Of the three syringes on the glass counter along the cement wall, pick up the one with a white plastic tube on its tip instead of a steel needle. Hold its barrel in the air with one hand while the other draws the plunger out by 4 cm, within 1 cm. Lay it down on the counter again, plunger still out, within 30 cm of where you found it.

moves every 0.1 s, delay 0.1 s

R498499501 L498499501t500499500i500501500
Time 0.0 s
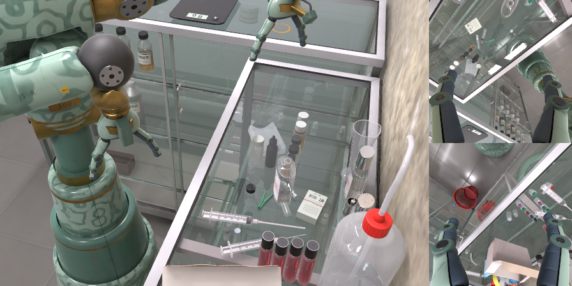C544 R469613360500600500588500547083t500451596i500549597e408578345 L528592406500600500412500453083t500550596i500451597e522568466

L497501498500498500500t500490500i500512500
L496505493500496501500t500488500
L493510486501493501500t500489500i500511500e503497486
L491515479502490502500t500492499i500510499e504497479
L489519473502487503500t500494500i500504500e504495474
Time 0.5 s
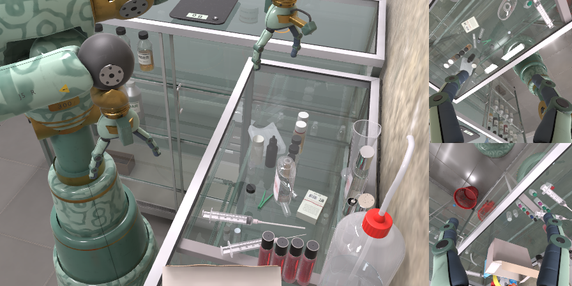C544 R468613360500600500588500547083t500451596i500549597e408578345 L527596401498600501416499445063t500537597i500463597e522567463

L488523470502485503500t500495500i500504500e503494471
L487526470502484503500t500498501i500508500e502495469
L487527472502484503500t500485499i500532492
L488529474502484503500t500499500i500502500
L489531476502483503500t500501499i500496500
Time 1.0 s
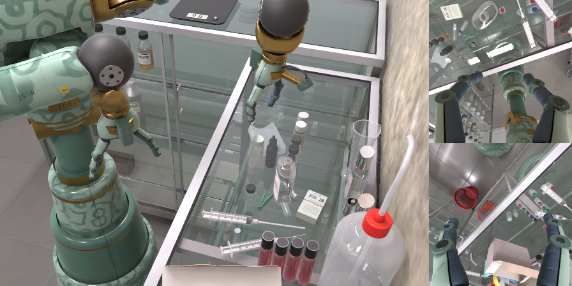C544 R469613360500600500588500547083t500451596i500549597e408578345 L521610385491600504436498424030t500525597i500484595e523564448

L489533478502483503500i500485502
L489534481502484503500
L489535483502484503500
L490537485502484503500
L491535488502485503500
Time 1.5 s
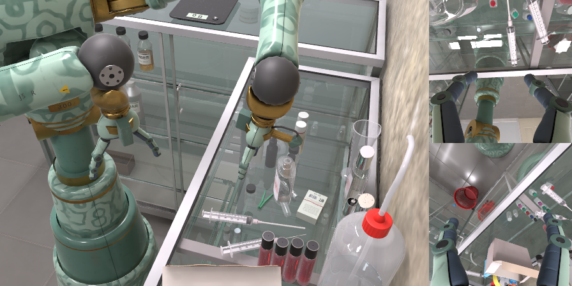C544 R469613360500600500588500547083t500451596i500549597e408578345 L515630373484599505463498407048t500530596i500471597e523569434

L492531491502487503500e496510480
L493524494502490502500e496508483
L495516496501493501500
L496509498500496500500
hold
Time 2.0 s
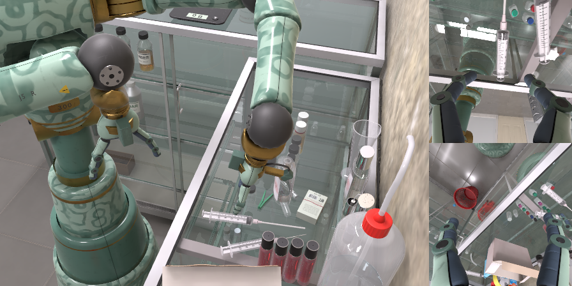C544 R468613360500600500588500547083t500451596i500549597e408578345 L512644369479598504482500402048t500530596i500471597e522574425

L499499501500500500500
hold
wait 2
L498499501
L497498501
hold
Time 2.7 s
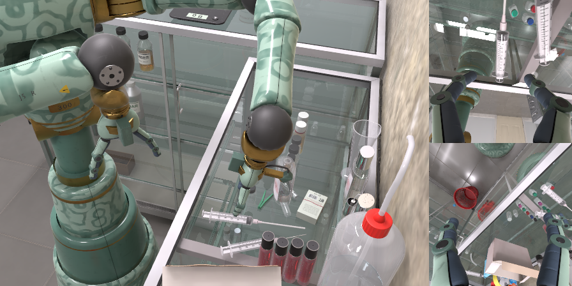C544 R469613360500600500588500547083t500451596i500549597e408578345 L512644369479598504483500401048t500530596i500471597e522575425

L498498501
hold
hold
L497504501t500495500i500505500
L497511501
L496517501t500495500i500505500
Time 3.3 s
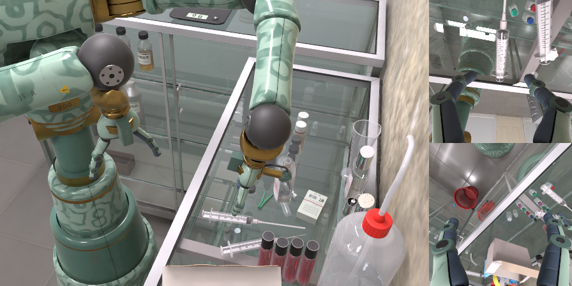C544 R469613360500600500588500547083t500451596i500549597e408578345 L512644369479598504483500401048t500530596i500471597e522575425

L495522501500499500500t500495500i500505500
L494522501t500495500i500505500
L495519501t500495500i500505500
L496513501t500495500i500505500
L496508501t500495500i500505500
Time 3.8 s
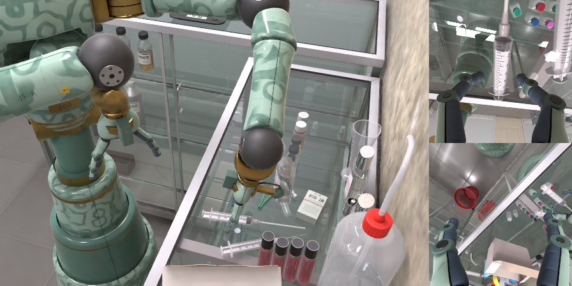C544 R469613360500600500588500547083t500451596i500549597e408578345 L510656369479598504484500401031t500521596i500479597e521581422

L497504501t500495500i500505500
Lt500496500i500505500
Lt500496500i500505500
Lt500496500i500505500
Lt500496500i500505500
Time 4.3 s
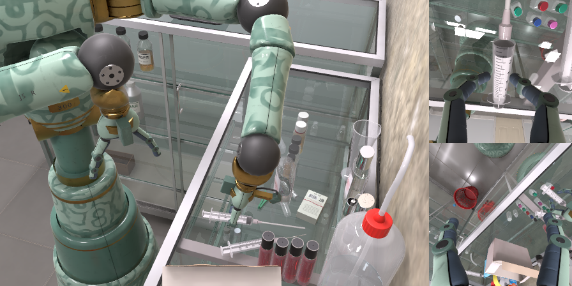C544 R468613360500600500588500547083t500451596i500549597e408578345 L510659369479598504484500401017t500514596i500486597e521582421

Lt500496500i500505500
Lt500495498i500509497
Lt500485492i500523487
R498500500500500499500t500504500i500494500 Lt500477485i500533475
R498501501500500497500t500512500i500488500 Lt500479487i500530478
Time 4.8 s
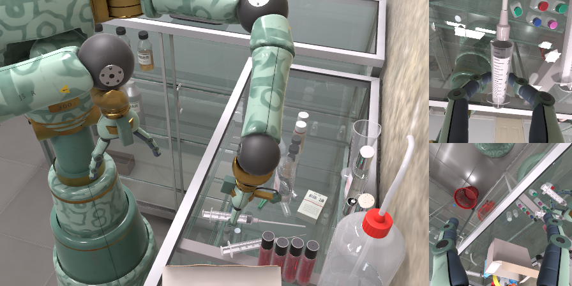C544 R469613360500600500588500547083t500451596i500549597e408578345 L510659369479598504484500401011t500511596i500489597e521582421

R499503503500500495500t500512500i500489500 Lt500487494i500521489
R499507505501500491500t500510499i500490499 Lt500491496i500516493
R499510506501499487500t500507500i500489500
R499512507500499485500t500505500i500489500 L497496500500500501500
R499513508501499484500t500505500i500488500 L496493501500500502500
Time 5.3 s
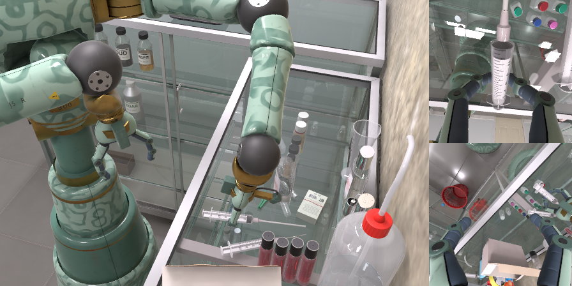C544 R469617362513599501587488547058t500465596i500534597e403582343 L510659369479598504484500401010t500510596i500489596e521582421

R499513508501499483500t500505500i500495500 L495491502500500503500
R500513508501500482500t500506500i500495500 L493489501500500504500
R501513508501500482500t500508500 L492486501501500505500
R502513507501499483500t500501500i500491498 L491483501501500506500
R504512506501499483500t500517495i500471488 L490481501501500507500
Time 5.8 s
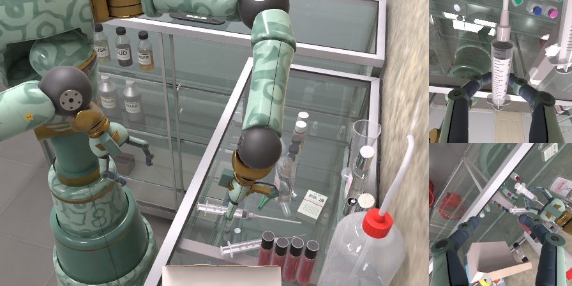C544 R470624366545590503578460548038t500474597i500523597e393592341 L507654370472596505484500401010t500511596i500489596e522581423

R506511506501499482500t500506499i500492498 L489480501501500508500
R507510506501499482500t500501500i500508502 L489481500501500508500e499493499
R508510505501499483500t500494502 L491483499501500507500e499496497
R509510504501499483500 L493486499501500505500e499498497
R511509504501499483500 L494489500501500504500
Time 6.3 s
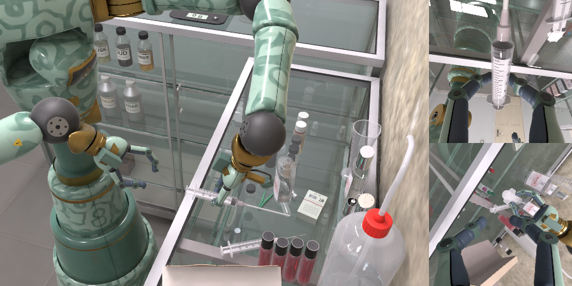C544 R475630369571570505560436548026t500480596i500517596e386604343 L502644369459591506484499401010t500511596i500489596e522578424

R512508503501499483500 L494491500501500503500
R511508503501499483500 L496494500500500502500
R510508503501500484500 L497497500500500501500
R509506503501500487500
R510505503500500493500 L499499501
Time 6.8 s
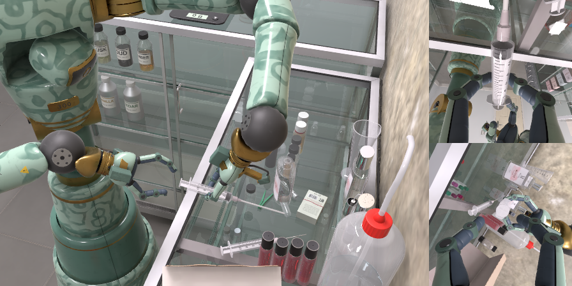C544 R482635370590544508535419547032t500478596i500521597e383618350 L500640369454588507484500401010t500511596i500489596e522577424

R510505502500500497500
R506503502
R501500501
hold
hold
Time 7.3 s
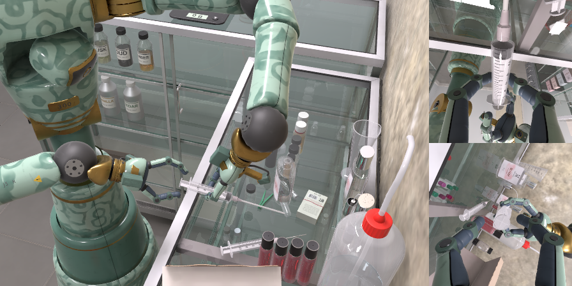C544 R486637371592537508530417547032t500478596i500521597e385622352 L500640369454588507484500401010t500511596i500489596e522577424

hold
hold
R498499501
hold
R498499501
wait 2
R501499500t500505500i500495500
R503499500
R503499500t500505500i500495500
R502499500t500505500i500495500
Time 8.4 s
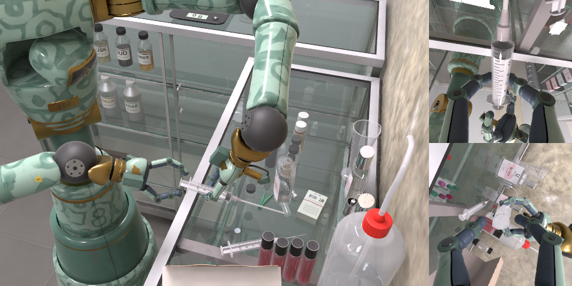C544 R487637371592538508530417547026t500482596i500519597e386622352 L500640369454588507484500401010t500511596i500489596e522577424

Rt500505500i500495500
Rt500505500i500495500
Rt500505500i500495500
Rt500505500i500495500
Rt500505500i500495500
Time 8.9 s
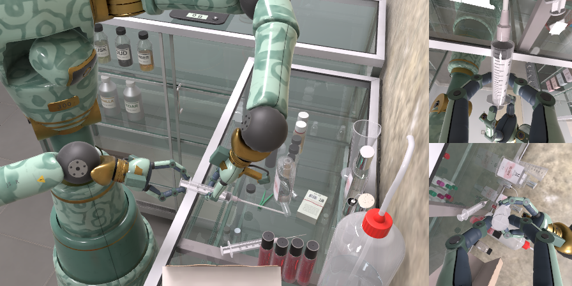C544 R488637370592537508530417547012t500489596i500512597e387622352 L500640369454588507484500401010t500511596i500489596e522577424

Rt500505500i500495500
Rt500504498i500493497
Rt500511494i500481490
Rt500518488i500473481
Rt500520487i500473481
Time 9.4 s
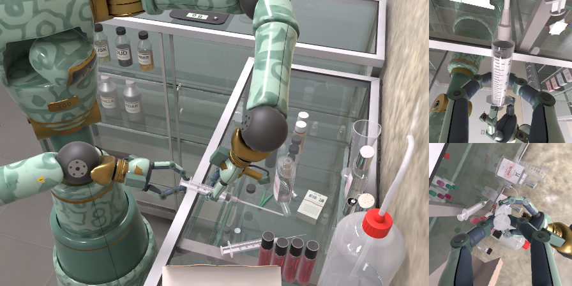C544 R488637370592537508530417547006t500492597i500509597e387622352 L500640369454588507484500401010t500510596i500489596e522577424

Rt500521487
hold
R498498501
R495498502i500474483
R491497502 Lt500488495i500518491
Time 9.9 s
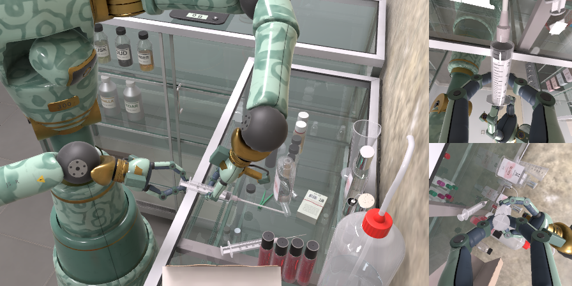C544 R488637370592538508530417547005t500492596i500508596e387622352 L500640369454588507484500401010t500510596i500489596e522577424

R488496502 Lt500486493i500522488
R486496503t500518488i500473481 Lt500483491i500524485
R485497502 Lt500485491i500520487
R485497502 Lt500485490i500519486
R486497502t500519488i500474484 Lt500483488i500521483
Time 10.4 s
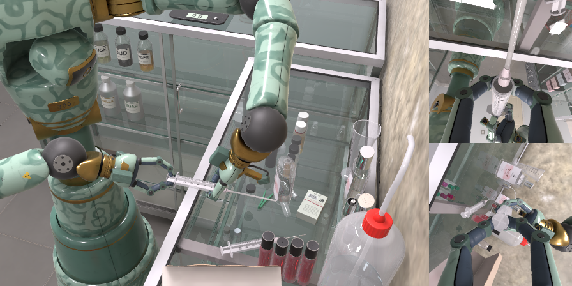C544 R482635371593537508529417547004t500493596i500507595e382622352 L500640369454588507484500401000t500505594i500500592e522577424

R488497502
R490498502 Lt500480486i500523481
R492498502 Lt500483489i500520485
Lt500489495i500511494
Lt500506503i500497505
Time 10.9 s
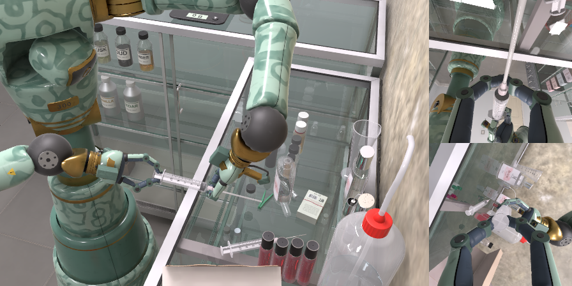C544 R477634372592537508529417547004t500493596i500507596e376621352 L500640369454588507484500401000t500505594i500500592e522577424

hold
Li500499503
Lt500499500i500499500
Lt500501500i500495500
Lt500506500i500488501
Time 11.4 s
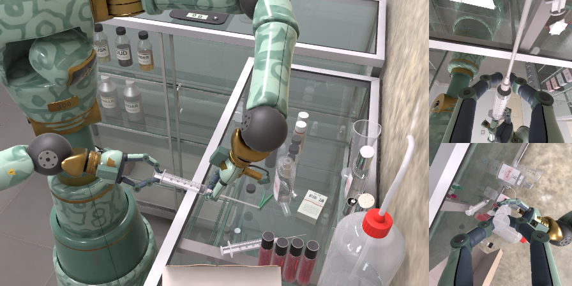C544 R477634372592537508530417547004t500493596i500508596e376621352 L500640369454588507484500401002t500510597i500497596e522577424

Lt500510500i500484501
Lt500509500i500486500
Ri500473481
hold
hold
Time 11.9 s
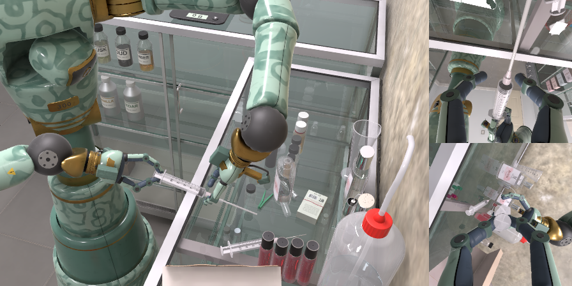C544 R477634372592537508530417547004t500494595i500508597e376621352 L500640369454588507484500401029t500521597i500481597e522577424

hold
hold
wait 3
R503500500 L498498501500500499500
R507501499 L498497501499501498500
R512501498 L498495500499502496500
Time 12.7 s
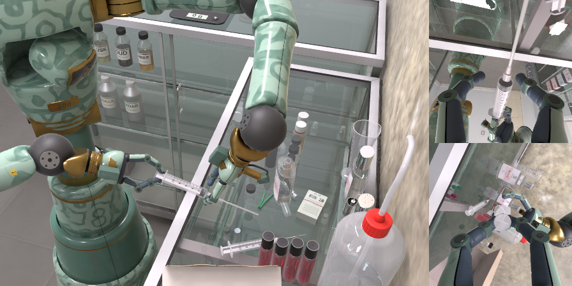C544 R478634372592537508530417547004t500494595i500508597e377621352 L500639369455589507483500401031t500521597i500479597e522577424

R515502498 L498493500499502495500
R515502498 L498493500499502496500
R514502498 L498494500500501496500
R511501498 L498495500500501497500
R507500499 L498497500499501498500
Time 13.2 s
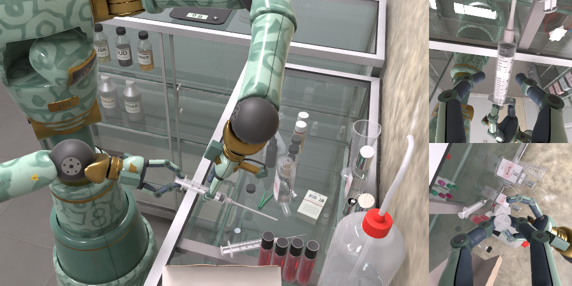C544 R486635370592537508530417547004t500494595i500508597e385622352 L499637368462592508480500402031t500521597i500479597e521574424

R503500500 L498498500
L499498501500500499500
hold
hold
L498501500501501504500t500494500i500505500
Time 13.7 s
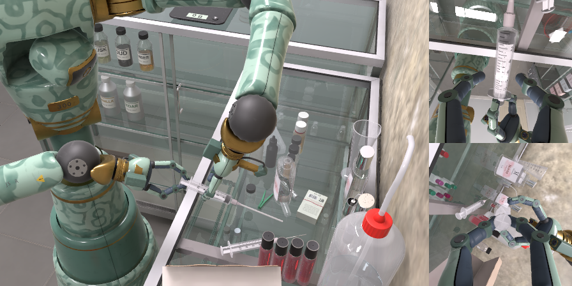C544 R488636370592537508530417547004t500494595i500508597e387622352 L499636368464593507480500402031t500521597i500479597e521573424

L498503499502502509500
Rt500517490i500472480 L499503499502503509500t500494500i500505500
L499502500501502507500t500494500i500505500
Lt500494500i500505500
Lt500494500i500505500
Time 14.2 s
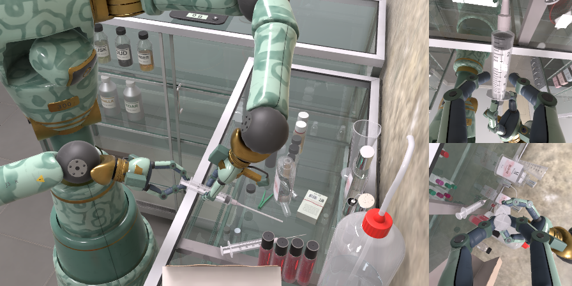C544 R488636370592537508530417547004t500494595i500508597e387622352 L499638368452587511476500403016t500513597i500485597e521577422

Lt500497500i500505500
Lt500484491i500523488
Lt500472478i500538467
Lt500466464i500539447
Lt500468467i500539449
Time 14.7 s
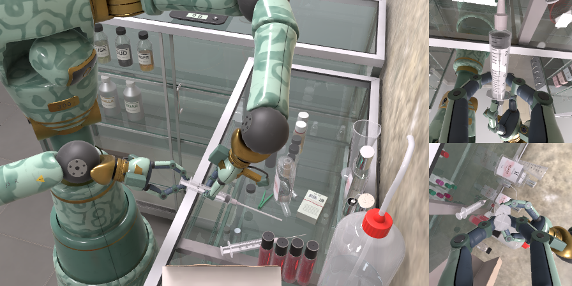C544 R488636370592537508530417547004t500494595i500508597e387622352 L499638368452587511476500403009t500508596i500488597e521577422

Lt500468469i500539448
Lt500470471i500540448
Lt500471473
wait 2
Lt500482489i500533476
Lt500500499i500508498
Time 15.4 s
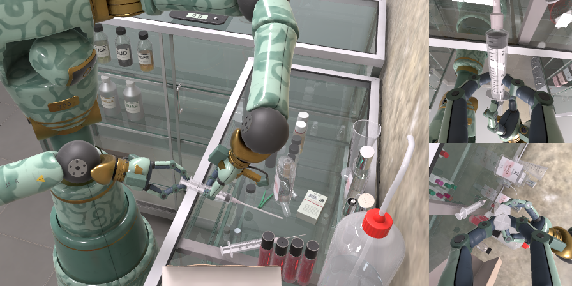C544 R488636370592537508530417547004t500494595i500508597e387622352 L499638368452587511476500403008t500506594i500487596e521577422

Lt500502500i500498500
Lt500503499i500495500
Lt500501499
hold
Li500499500
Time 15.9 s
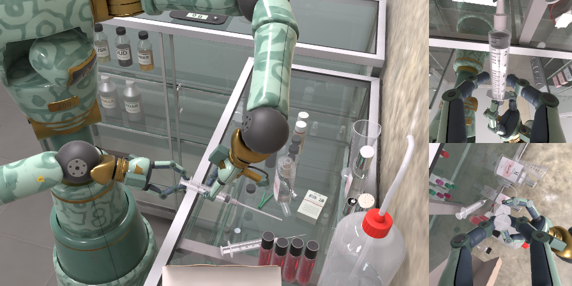C544 R488636370592537508530417547004t500494595i500508597e387622352 L499638368452587511476500403016t500511594i500484596e521577422

Ri500472479
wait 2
L499500502
L499501503
L499501503
hold
L498500501
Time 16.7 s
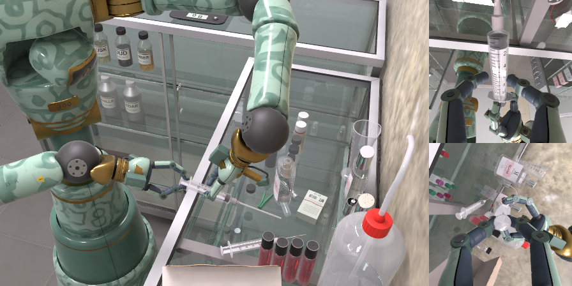C544 R488636370592538508530417547003t500494595i500508596e387622352 L499638368452587511476500403017t500511594i500483596e521578423

hold
hold
Lt500508502i500496500
Lt500512503
Li500496500
Lt500505501
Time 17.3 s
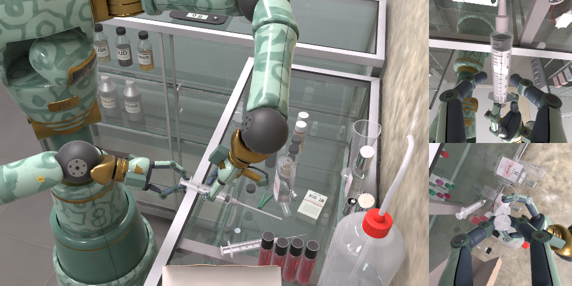C544 R488636370592537508530417547003t500494595i500508596e387622352 L499638368452587511476500403026t500518595i500481596e521578423

Lt500501500
Rt500516491
L499499501501499501500
L498500502501498502500
L498501502501496503500
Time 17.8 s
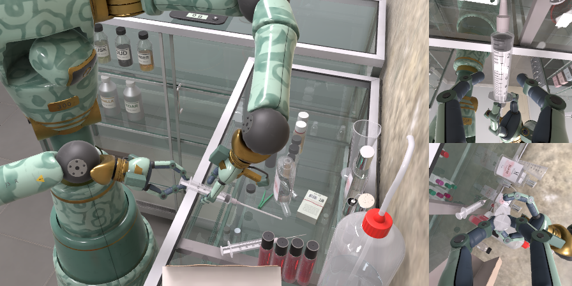C544 R488636370592537508530417547003t500494595i500508596e387622352 L499638368451587511477500403033t500522596i500479596e521578423

L498501502501495503500
L498501501501497503500
L498500501500499501500
hold
hold
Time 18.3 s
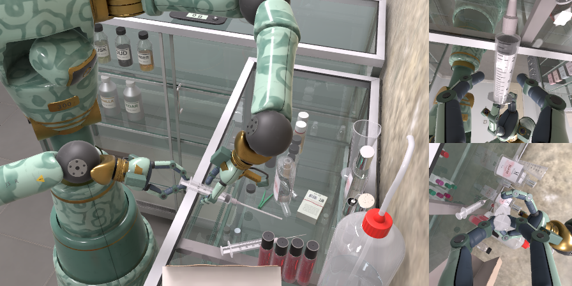C544 R488636370592537508530417547003t500494595i500508596e387622352 L499639369447584510483500402033t500522596i500479596e522579424

hold
L499498500t500495500i500504500
L499498499
Lt500495500i500504500
Lt500495500i500504500
Lt500495500i500504500
Lt500495500i500504500
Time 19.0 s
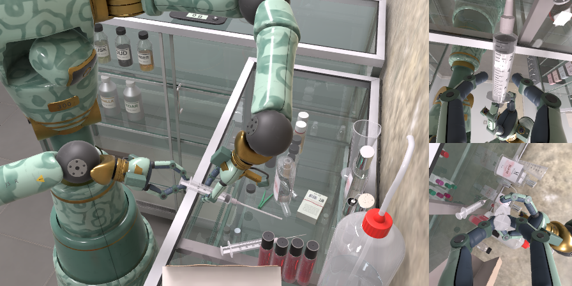C544 R488636370592537508530417547003t500494595i500508596e387622352 L499639368447584510483500402022t500516596i500483596e522579423

Lt500495500i500504500
Lt500495500i500504500
Li500504500
Lt500493497i500509497
Lt500479487i500529482
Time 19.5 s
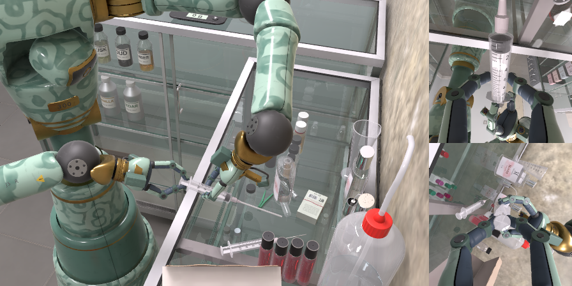C544 R488636370592537508530417547004t500494596i500508596e387622352 L499639368447584510483500402013t500511597i500487597e522579423

Lt500470474i500538462
Lt500469471i500539456
Lt500469472
Lt500475477i500530467
Rt500519489i500474482 Lt500483487i500524481
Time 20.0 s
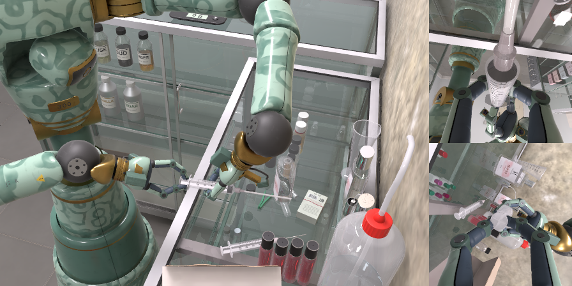C544 R488635370593537508529417547004t500492597i500507595e387622352 L499639368447584510482500402000t500502592i500498591e522579423

Lt500502500i500502500
Lt500517504i500483505
Lt500518503i500480504
L499498501t500515502i500481503
Li500490501
